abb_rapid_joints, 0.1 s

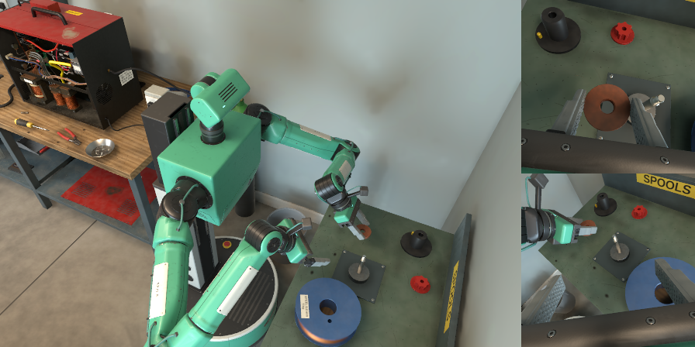R joints 66 60 -39 136 -94 70 27, 477 -158 309, 47 63 -62, 74 -66 -10, 110. L joints 63 26 -64 123 -150 107 73, 576 77 155, 68 3 -74, 4 -100 -1, 54. Torso joints 566. Base. Camera 623 -788 1204, -32 64 -70, 89 45 0
T_ROB_R: MoveAbsJ [66.1,60.3,-38.9,136.0,-93.5,70.0,27.1], vmax, fine, tool0;
T_ROB_R: g_MoveTo 110.0;
T_ROB_L: MoveAbsJ [62.7,26.3,-63.6,123.0,-150.0,107.5,72.9], vmax, fine, tool0;
T_ROB_L: g_MoveTo 53.6;
Set_torso [566.3];
Set_base [0.0,0.0,0.0];

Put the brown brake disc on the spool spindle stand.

T_ROB_L: MoveAbsJ [63.6,25.9,-65.8,122.1,-150.0,106.5,74.9], vmax, fine, tool0;
T_ROB_L: g_MoveTo 43.7;
Set_base [-0.1,-0.3,0.0];
